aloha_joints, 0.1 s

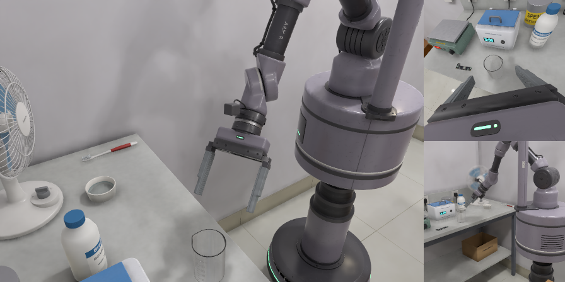R joints -51 40 116 129 28 17, 340 494 952, 19 67 -72, 96 -27 0, 110. Torso joints 174. Camera 257 1013 1433, 17 -82 -54, -98 -20 -1
[-0.884, 0.704, 2.020, 2.253, 0.483, 0.289, 1.00, 0.174]

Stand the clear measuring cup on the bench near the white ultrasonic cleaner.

[-0.871, 0.642, 2.063, 2.189, 0.467, 0.351, 1.00, 0.174]
